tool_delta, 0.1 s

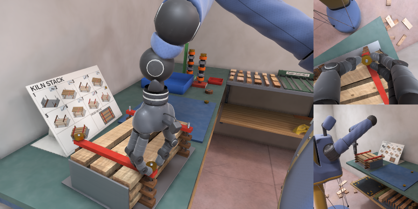R 5 361 458, 0 100 0, -82 0 -57, 23, tips 0 -23 175, 15 22 177, -15 23 177. Base. Camera 1372, 2 39 92, 100 -5 0

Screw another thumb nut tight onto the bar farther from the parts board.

R499501500500500454501t500501500i500501500m500500500 B500500500
